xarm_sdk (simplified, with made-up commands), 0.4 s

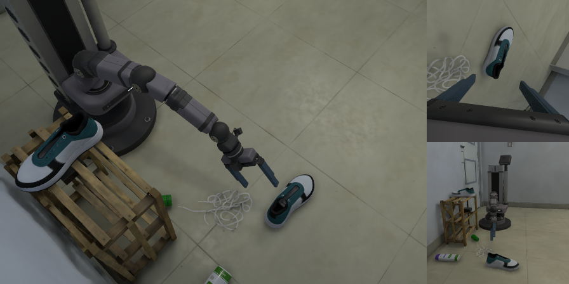R 804 140 202, 65 11 -75, 70 30 65, 128. Camera 1027 -346 1409, -34 36 -87, 74 67 -1
arm.set_servo_cartesian([803.9, 140.0, 202.2, 139.3, 7.0, 107.5])
arm.set_gripper_position(849)

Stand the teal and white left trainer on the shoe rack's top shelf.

arm.set_servo_cartesian([804.0, 140.0, 170.5, 139.2, 7.1, 107.5])
arm.set_gripper_position(850)
